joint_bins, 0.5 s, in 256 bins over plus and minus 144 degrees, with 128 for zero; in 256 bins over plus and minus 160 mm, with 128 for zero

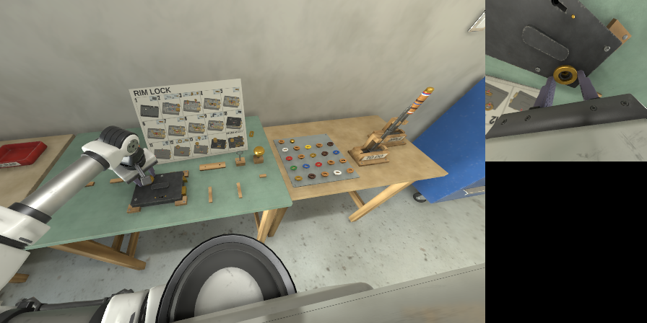R joints -93 97 91 117 98 81 109, 642 282 49, 18 18 -97, -71 71 0, 43. Torso joints 611. Base. Head -10 50. Camera 246 -13 548, 63 -11 -76, -17 -99 0

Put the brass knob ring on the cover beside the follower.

128 128 129 128 128 128 128 77 128 128 128 128 128 128
